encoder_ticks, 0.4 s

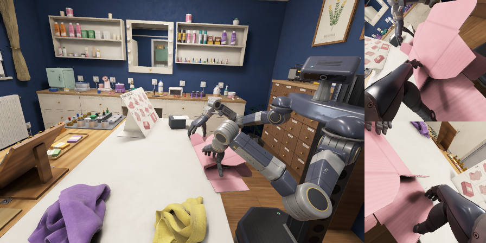R joints 50 69 -58 90 68 -81 -4, 555 -224 817, 3 0 -100, 85 52 2, 85, tips 15 -3 124, 21 96 125, 3 98 126, -12 96 122, -27 96 106. L joints 36 74 -56 78 93 -94 -47, 507 137 829, 1 2 -100, -8 100 2, 96, tips 15 37 106, 26 -122 110, 4 -130 108, -13 -131 104, -31 -124 85. Torso joints 362. Base. Camera 668 795 1251, -1 -95 -32, -100 -1 5
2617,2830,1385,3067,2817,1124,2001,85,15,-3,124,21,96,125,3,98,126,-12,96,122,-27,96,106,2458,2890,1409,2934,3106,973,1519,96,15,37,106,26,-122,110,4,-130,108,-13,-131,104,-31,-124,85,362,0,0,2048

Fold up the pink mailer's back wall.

2617,2814,1369,3059,2802,1129,2008,70,23,11,125,21,96,125,0,89,127,-12,96,122,-28,98,106,2428,2902,1363,2927,3062,968,1533,96,15,37,106,23,-128,110,5,-130,108,-13,-131,105,-30,-124,84,359,0,0,2047
